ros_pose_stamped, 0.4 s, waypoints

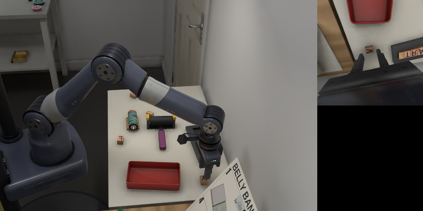R 477 -383 60, 0 1 -100, 26 96 1, 39. Base. Camera -65 -1048 1000, 37 69 -62, 88 -47 1
pose: {position: {x: 0.4773, y: -0.3832, z: 0.0596}, orientation: {x: -0.133, y: -0.991, z: -0.005, w: 0.001}}
gripper: {position: 0.0390}
base: {forward: 0.0000, left: 0.0000, turn_left: 0.000}

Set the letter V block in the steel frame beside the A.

pose: {position: {x: 0.4777, y: -0.3860, z: 0.0258}, orientation: {x: -0.184, y: -0.983, z: -0.004, w: 0.003}}
base: {forward: 0.0000, left: -0.0001, turn_left: 0.000}
